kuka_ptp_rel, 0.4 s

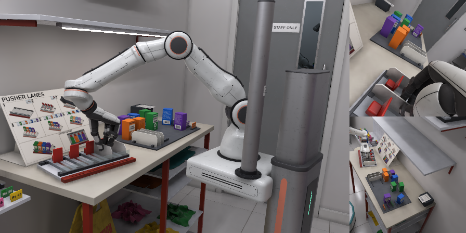R joints -42 42 80 -62 105 108, 555 280 67, 1 -5 -100, 0 -100 5, 0, tips 22 57 176, 34 77 178, 9 76 178, -14 61 79, -31 59 72. Torso joints 541. Base. Camera -508 1142 513, 61 -76 -22, -78 -63 5

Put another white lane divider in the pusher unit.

PTP_REL {A1 0.03, A2 -0.21, A3 0.14, A4 -0.04, A5 0.06, A6 -0.08}
GRIP(4.2)
SET_thumb({thumb_x -0.8, thumb_y -7.5, thumb_z 1.5})
SET_index({index_x 0.6, index_y 6.6, index_z 0.9})
SET_middle({middle_x 0.5, middle_y 7.1, middle_z 1.4})
